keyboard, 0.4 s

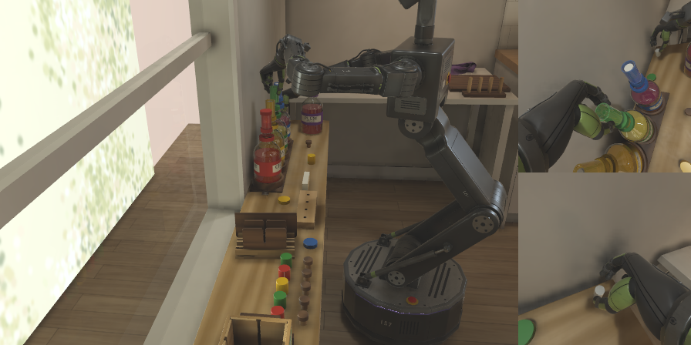R 62 762 2240, -38 91 -17, -60 -9 80, 42, tips 15 18 125, 24 75 126, 6 75 125, -10 40 66, -21 39 59. L 40 536 1837, -2 100 3, 66 3 -75, 29, tips 15 -24 124, 24 -68 125, 6 -68 125, -10 -42 56, -22 -42 50. Base. Camera 825, -2 44 90, 100 4 0

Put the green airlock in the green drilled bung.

L> d1 f15 s1 x16 thumb 3 -14 -6 index -2 7 -3 middle 0 7 -4
